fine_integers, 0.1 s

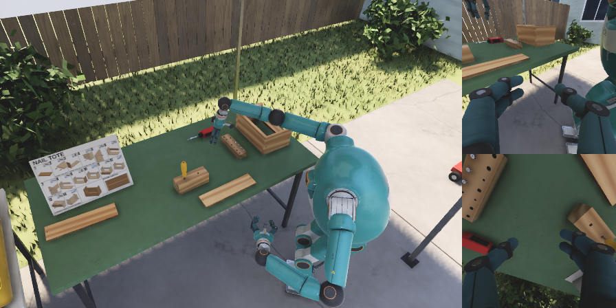R 713 -219 193, 17 9 -98, 1 100 9, 66, tips 0 -43 146, 12 41 146, -12 41 147. L 351 200 84, 10 -96 -25, -99 -9 -4, 50, tips 0 34 145, 12 -33 146, -12 -33 146. Base. Camera 370 1120 1359, 13 -72 -68, -97 -23 5
71314,-21883,19335,250,29654,1355,6645,0,-4257,14593,1152,4090,14644,-1152,4106,14687,35095,19982,8360,14529,-13679,11747,4966,0,3406,14531,1152,-3270,14642,-1151,-3269,14607,0,0,0

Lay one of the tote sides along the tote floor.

71260,-21942,19376,250,29628,1382,6627,0,-4270,14622,1151,4131,14603,-1151,4097,14694,35047,19924,8391,14523,-13685,11746,5017,0,3477,14547,1152,-3357,14640,-1151,-3301,14612,657,2153,607
